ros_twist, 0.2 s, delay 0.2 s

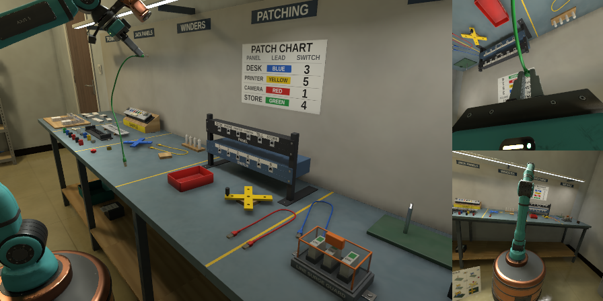R 304 -411 1307, 34 -58 -74, 86 51 -1, 12. Base. Camera -747 -815 1284, 95 8 -31, 8 -100 0

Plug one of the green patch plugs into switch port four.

twist: {linear: {x: 0.000, y: 0.000, z: 0.000}, angular: {x: 0.00, y: 0.00, z: 0.00}}
gripper: {position: 0.000}
cmd_vel: {linear: {x: 0.000, y: 0.000}, angular: {z: 0.00}}
